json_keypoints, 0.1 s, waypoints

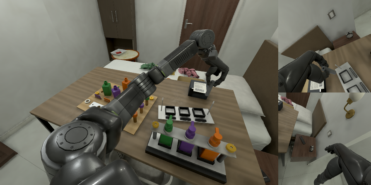R 365 -335 1190, 0 0 -100, 100 0 0, 96, tips 15 -12 123, 21 106 124, 4 106 125, -13 107 122, -28 104 102. L 615 246 1068, 0 1 -100, -73 68 1, 9, tips 15 -34 124, 24 -57 125, 7 -58 125, -10 -43 56, -22 -42 51. Base. Head 54 37. Camera 64 70 1393, 44 65 -62, 81 -59 -3
{"right": {"points": [365.4, -335.3, 1310.4, 307.0, -335.1, 1190.5, 423.0, -335.1, 1190.2], "thumb": [15.0, -12.0, 123.1], "index": [21.1, 105.6, 124.2], "middle": [4.0, 106.3, 125.3], "ring": [-12.5, 106.7, 121.6], "little": [-28.1, 104.4, 102.2]}, "left": {"points": [616.0, 244.6, 1187.7, 604.7, 255.9, 1067.8, 626.2, 235.9, 1067.5], "thumb": [15.2, -33.5, 123.8], "index": [23.5, -57.5, 124.9], "middle": [6.6, -58.2, 125.3], "ring": [-10.2, -42.8, 56.1], "little": [-22.2, -41.7, 50.8]}, "base": [0.0, 0.0, 0.000], "head": [0.942, 0.647]}

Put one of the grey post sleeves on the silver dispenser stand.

{"right": {"points": [365.2, -335.5, 1310.2, 307.2, -335.4, 1190.2, 423.2, -335.4, 1190.2]}, "left": {"points": [632.9, 209.1, 1170.6, 627.2, 217.9, 1050.6, 640.7, 203.1, 1050.5], "thumb": [16.2, -43.6, 120.9], "index": [23.0, -54.6, 124.3], "middle": [6.3, -52.5, 123.0], "ring": [-10.3, -43.0, 55.9], "little": [-21.8, -41.7, 50.7]}, "base": [0.3, -0.3, 0.000], "head": [0.933, 0.647]}
